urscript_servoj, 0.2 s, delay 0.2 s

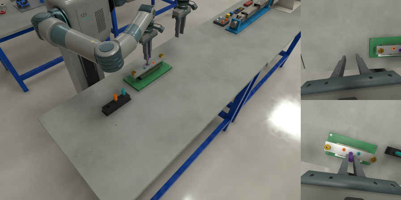R joints 91 2 -84 111 -87 96 108, 426 105 133, 0 0 -100, 2 -100 0, 18. L joints 102 71 -90 125 -81 97 -126, 461 381 168, 0 0 -100, -2 -100 0, 40. Torso joints 654. Base. Camera 1040 -630 843, -41 51 -75, 78 63 0
servoj([1.5869, 0.0418, -1.4606, 1.9391, -1.5211, 1.6685, 1.8843]) # right
rq_move(220) # right
servoj([1.7756, 1.2311, -1.5711, 2.1824, -1.4092, 1.6933, -2.1997]) # left
rq_move(174) # left
set_torso([0.654])
set_base([0.000, 0.000, 0.0000])

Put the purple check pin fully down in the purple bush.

servoj([1.5719, 0.0425, -1.4757, 1.9429, -1.5415, 1.6591, 1.8853]) # right
rq_move(238) # right
